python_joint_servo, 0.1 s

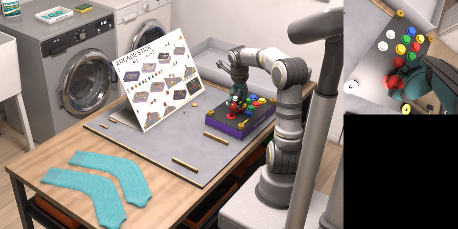R joints 55 8 22 104 -14 66 80, 375 -222 116, 14 43 -89, -27 -85 -46, 28, tips 13 19 105, 18 61 106, 3 60 105. Torso joints 499. Base. Camera -305 1063 1023, 50 -66 -55, -79 -61 1
arm.servo_j([0.952, 0.147, 0.380, 1.812, -0.241, 1.156, 1.394])
arm.gripper.move(0.028)
arm.move_thumb(0.013, 0.019, 0.105)
arm.move_index(0.018, 0.061, 0.106)
arm.move_middle(0.003, 0.060, 0.105)
torso.move(0.499)
base.move(0.000, 0.000, 0.000)

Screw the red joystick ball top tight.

arm.servo_j([0.896, 0.160, 0.342, 1.794, -0.228, 1.260, 1.983])
arm.gripper.move(0.013)
arm.move_thumb(0.014, 0.024, 0.104)
arm.move_index(0.018, 0.056, 0.105)
arm.move_middle(0.004, 0.059, 0.105)
